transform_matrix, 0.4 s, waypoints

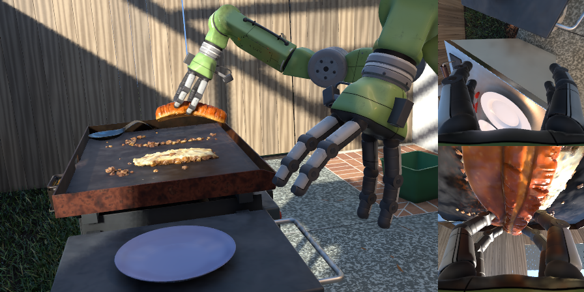R 618 -478 1011, 54 0 -84, 0 100 0, 44, tips 19 -30 147, 18 30 147, -18 26 147, -18 -24 146. L 509 315 1000, 48 13 -87, -82 -27 -50, 126, tips 18 74 147, 18 -74 147, -18 -74 147, -18 74 147. Camera 726 837 1212, -15 -96 -24, -98 17 -8
right matrix: -0.839 0.003 0.545 0.618 0.005 1.000 0.002 -0.478 -0.545 0.004 -0.839 1.011; gripper: 0.044; thumb: 0.019 -0.030 0.147; index: 0.018 0.030 0.147; middle: -0.018 0.026 0.147; ring: -0.018 -0.024 0.146
left matrix: 0.299 -0.824 0.481 0.509 -0.954 -0.271 0.128 0.315 0.025 -0.497 -0.867 1.000; gripper: 0.126; thumb: 0.018 0.074 0.147; index: 0.018 -0.074 0.147; middle: -0.018 -0.074 0.147; ring: -0.018 0.074 0.147

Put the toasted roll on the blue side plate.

right matrix: -0.839 -0.001 0.544 0.620 0.002 1.000 0.004 -0.466 -0.544 0.005 -0.839 1.011; gripper: 0.029; thumb: 0.019 -0.026 0.146; index: 0.018 0.027 0.146; middle: -0.018 0.025 0.146; ring: -0.018 -0.026 0.146
left matrix: 0.299 -0.824 0.481 0.509 -0.954 -0.272 0.127 0.315 0.026 -0.497 -0.867 0.999
